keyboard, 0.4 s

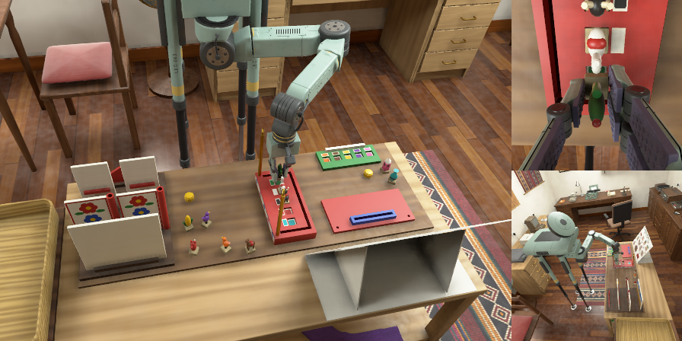R 115 963 881, 0 100 0, -98 0 -22, 21. Base. Camera 1782, 3 74 68, 100 -5 0

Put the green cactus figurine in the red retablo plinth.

> f2 x21
